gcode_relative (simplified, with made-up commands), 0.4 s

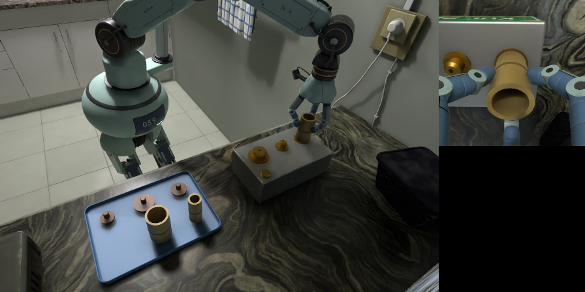R 607 174 1001, -1 0 -100, 76 65 -1, 38, tips 0 -28 146, 22 13 146, -23 13 146. Camera 806 -469 1453, -47 58 -67, 75 66 3

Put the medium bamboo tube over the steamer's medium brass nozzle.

G91 G1 X0.2 Y0.1 Z5.1 A0.0 B0.0 C0.0 S42.5
M100 (thumb) 0.0 -21.2 7.4
M100 (index) 22.2 14.6 10.7
M100 (middle) -22.8 14.4 10.0
